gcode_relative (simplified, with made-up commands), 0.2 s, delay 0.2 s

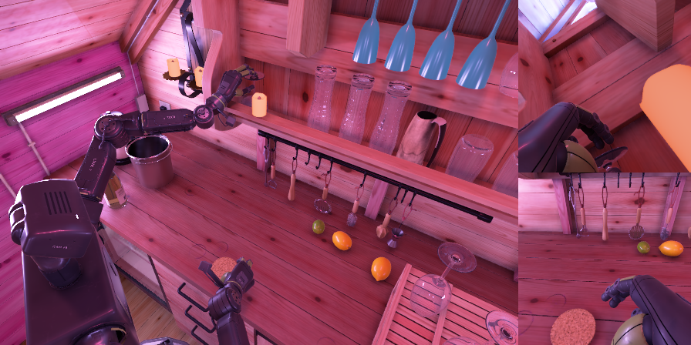R 396 -43 105, -9 61 -79, 97 22 6, 80, tips 15 -1 124, 23 94 125, 6 94 125, -10 40 66, -21 39 59. L 721 361 506, 95 25 -20, -20 -5 -98, 30, tips 15 -24 124, 23 -68 125, 6 -69 125, -10 -40 66, -21 -39 60. Camera 190 -561 1001, 39 64 -66, 85 -52 0

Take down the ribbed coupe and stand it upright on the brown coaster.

T1 G91 G1 X0.0 Y0.0 Z0.0 A0.0 B0.0 C0.0 S79.7
T2 G91 G1 X3.5 Y0.8 Z-0.5 A0.0 B0.0 C0.0 S17.5
T2 M100 (thumb) 0.1 -3.4 0.0
T2 M100 (index) 0.0 3.2 0.1
T2 M100 (middle) 0.0 2.5 0.0
